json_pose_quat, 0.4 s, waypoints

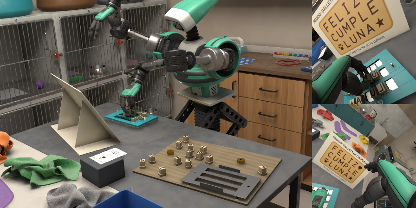R 479 -131 425, 0 0 -100, 100 0 0, 96, tips 15 -12 123, 21 106 124, 4 106 125, -13 107 122, -28 104 102. L 425 -67 57, 2 2 -100, -97 -25 -2, 15, tips 15 -32 124, 24 -62 125, 6 -62 125, -10 -42 56, -22 -41 51. Base. Camera 1272 1498 667, -52 -80 -32, -83 56 -6
{"right": {"position": [0.479, -0.131, 0.425], "rotation": [0.000, -0.707, -0.707, 0.001], "gripper": 0.096, "thumb": [0.015, -0.012, 0.123], "index": [0.021, 0.106, 0.124], "middle": [0.004, 0.106, 0.125], "ring": [-0.013, 0.107, 0.122], "little": [-0.028, 0.104, 0.102]}, "left": {"position": [0.425, -0.067, 0.057], "rotation": [0.012, -0.792, 0.611, -0.003], "gripper": 0.015, "thumb": [0.015, -0.032, 0.124], "index": [0.024, -0.062, 0.125], "middle": [0.006, -0.062, 0.125], "ring": [-0.010, -0.042, 0.056], "little": [-0.022, -0.041, 0.051]}, "base": [0.000, 0.000, 0.000]}

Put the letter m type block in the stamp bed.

{"left": {"position": [0.425, -0.067, 0.045], "rotation": [0.014, -0.792, 0.611, -0.004], "gripper": 0.000, "thumb": [0.017, -0.046, 0.119], "index": [0.023, -0.055, 0.123], "middle": [0.006, -0.055, 0.122], "ring": [-0.011, -0.042, 0.056], "little": [-0.021, -0.041, 0.051]}}
